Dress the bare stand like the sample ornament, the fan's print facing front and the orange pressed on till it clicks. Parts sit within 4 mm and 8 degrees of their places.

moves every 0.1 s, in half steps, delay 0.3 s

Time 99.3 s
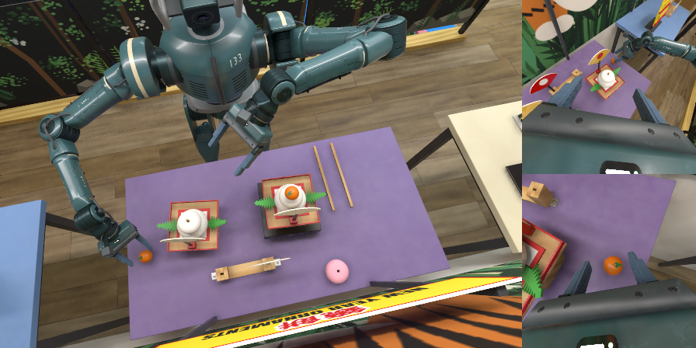C570 R394740265540581457427500432066e340686356 L474658318440562448434499575092e572628383

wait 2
R500514498
R498530496500500500495e504504494
R498540498
R500536498500500500495
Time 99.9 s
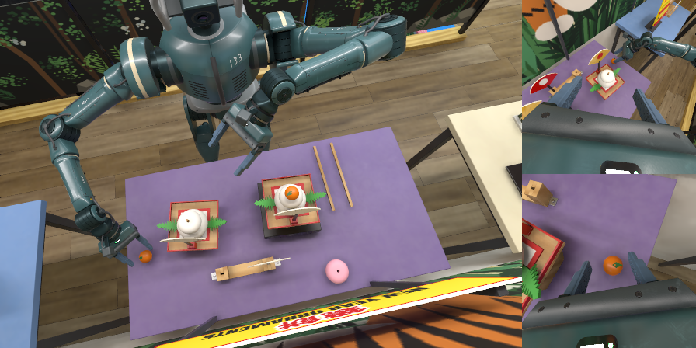C570 R395740265540581457427500432066e340686356 L474658318440562449434499575092e572628383

R500536500
R500530500500500500495
R500520500
R500506500500500500495
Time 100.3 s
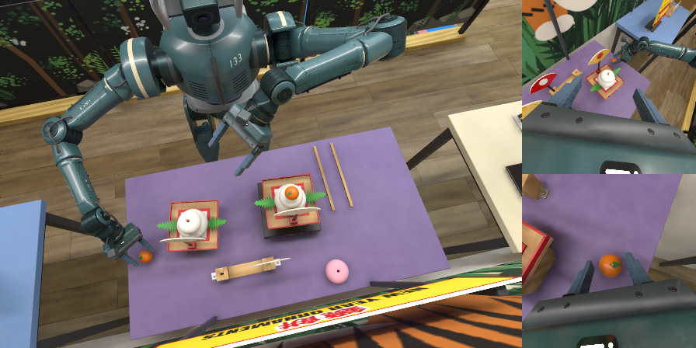C570 R394747265540581457427500432057e341688355 L474658318440562449434499575092e572628383

hold
R500498500500500500495
hold
R500500500500500500495
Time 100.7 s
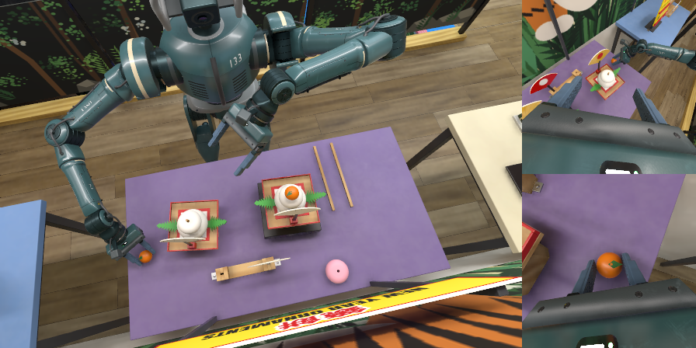C570 R394751265540581457427500432047e342690355 L474658318440562449434499575092e572628383

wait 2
R500484500
R504466500500502500500
R512450502500504500500
R524446509500506500500
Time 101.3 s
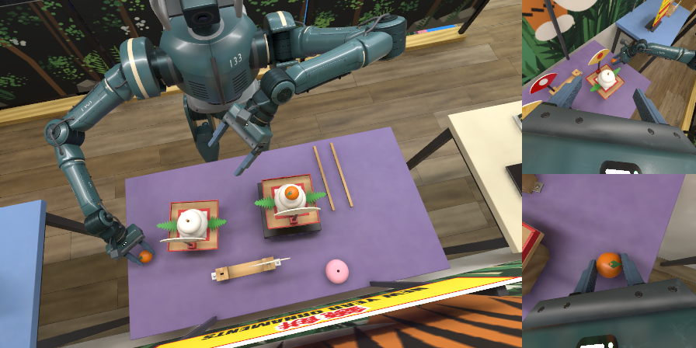C570 R394751265540581457427500432043e342690355 L474658318440562449434499575092e572628383

R542434511500510500500
R555426518500514500500
R561422524500514500500
R563424530500510500500
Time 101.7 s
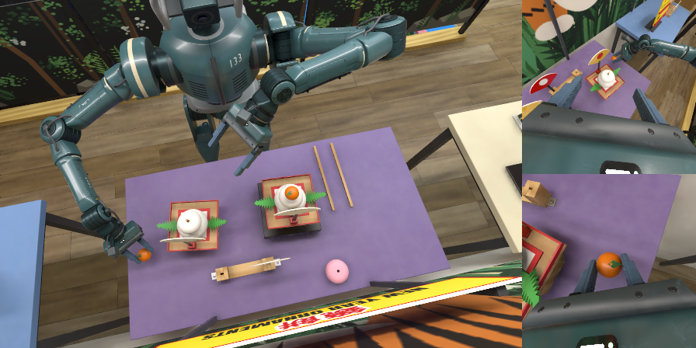C570 R397742266539581456425500434043e340687355 L474658318440562449434499575092e572628383

R563428540500506500500
R560436550
R558444564500496500500
R558448572500492500500
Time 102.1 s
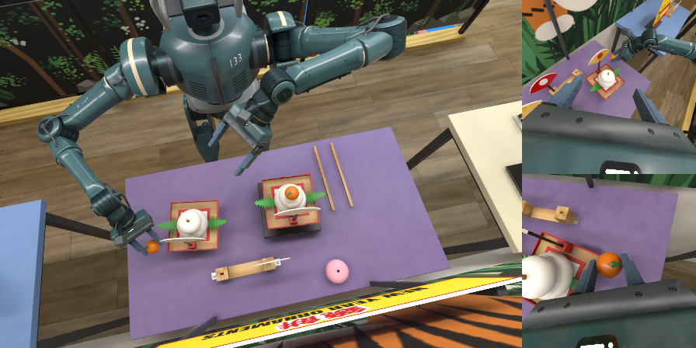C570 R411724272534581452419500441043e341684353 L474658318440562449434499575092e572628383

R550456572502490500500
R544464566502488498500
R536472553500490498500
R527478541500492500500
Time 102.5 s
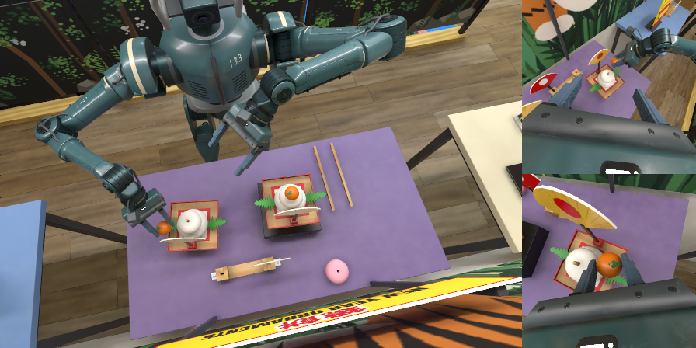C570 R422714283535581453420499440043e342682352 L474658318440562449434499575092e572628383

R519492527
R511506516
R506512508
R502510502500498500500
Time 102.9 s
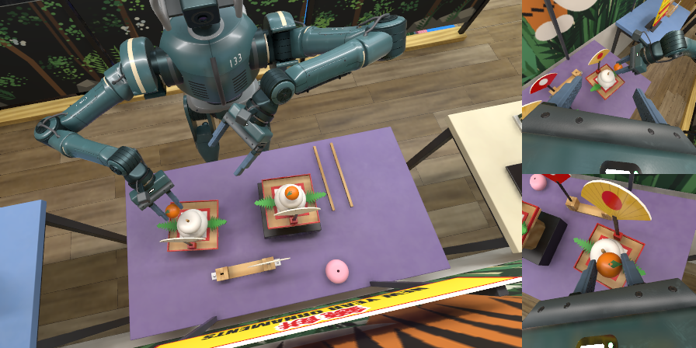C570 R430707296539581456425500434043e342681351 L474658318440562449434499575092e572628383

hold
hold
hold
hold
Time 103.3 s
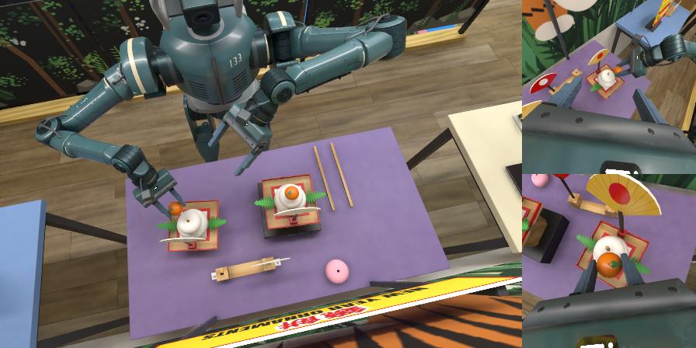C570 R431709297539581456426500433043e342682350 L474658318440562449434499575092e572628383

hold
R510500488
R523502477
R531504469e531510465
R531504469
R521506477
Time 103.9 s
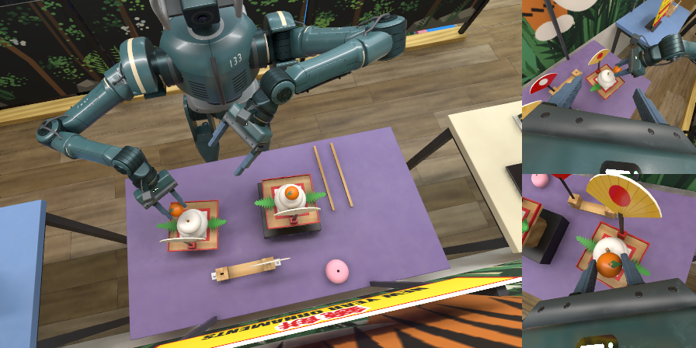C570 R432709296539581456426500433043e343682350 L474658318440562448434499575092e572628383

R510512488
R502514496
R500514500
R500514500
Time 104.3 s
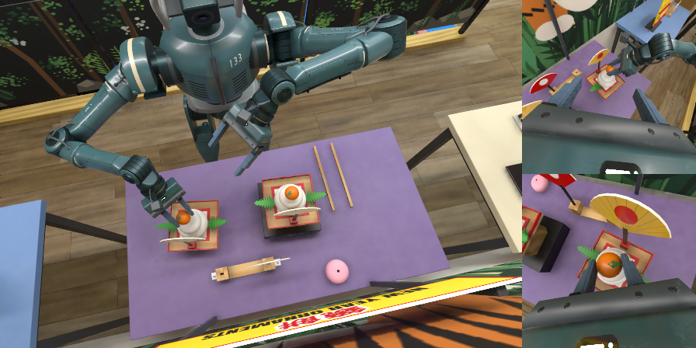C570 R438710290539581456426500433043e349684343 L475658318440562448434499575092e572628383

R500514500
R500508500
hold
hold
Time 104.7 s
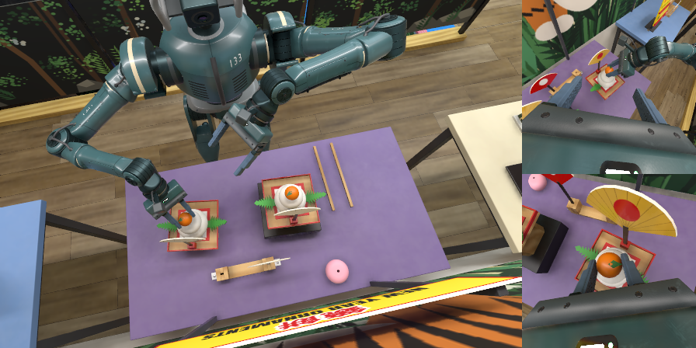C570 R438713290539581456426500433043e349686344 L474658318440562449434499575092e572628383

R500504500
R500508500
R500510500
R500508500500500500510
R500506500
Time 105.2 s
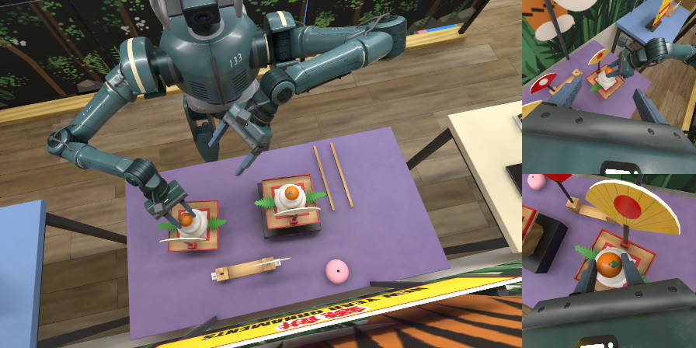C570 R438714290539581456426500433043e349686344 L474658318440562449434499575092e572628383

hold
hold
R500496500
R500484500
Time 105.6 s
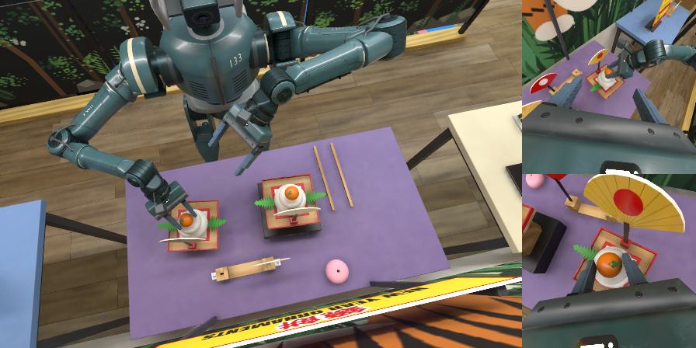C570 R438716290539581456426500433052e349687344 L474658318440562449434499575092e572628383

R500470500
R502464498
R502466498
R502480498
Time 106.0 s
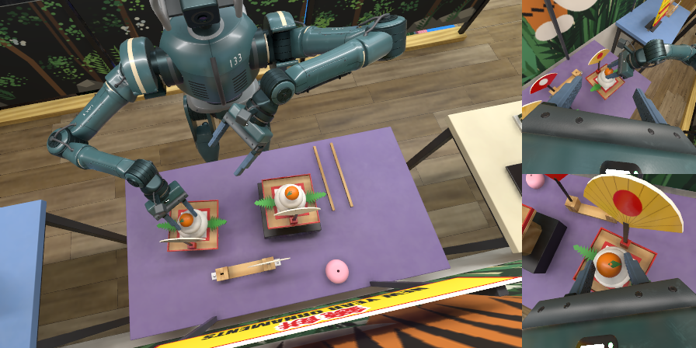C570 R438715290539581456425500433053e349686344 L474658318440562449434499575092e572628383

R500492500
hold
R500500500500500500495
hold
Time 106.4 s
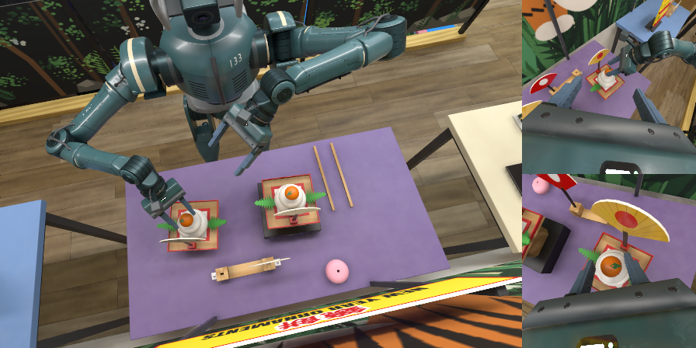C570 R438709290539581456426500433053e350684342 L474658318440562449434499575092e572628383

hold
R500500500500500500495
hold
R500500500500500500495
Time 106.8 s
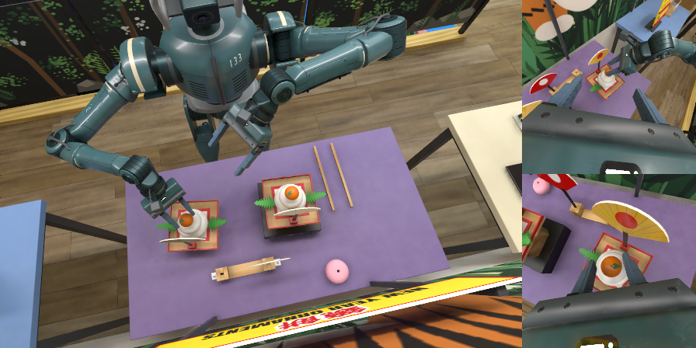C570 R438708290539581456426500433048e350684342 L474658318440562449434499575092e572628383

hold
R500500500500500500495
hold
R500500500500500500495
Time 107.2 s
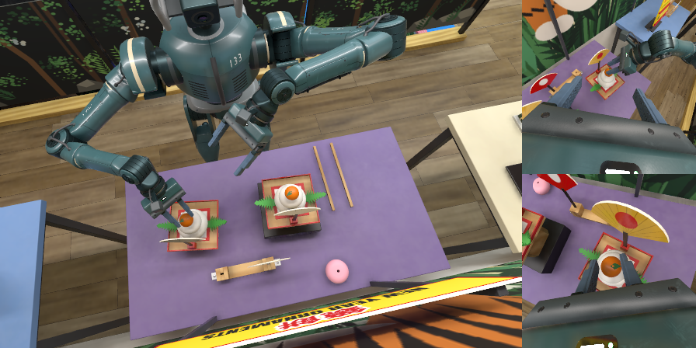C570 R438708290539581456426500433038e350684342 L474658318440562449434499575092e572628383

hold
R500500500500500500495
hold
hold
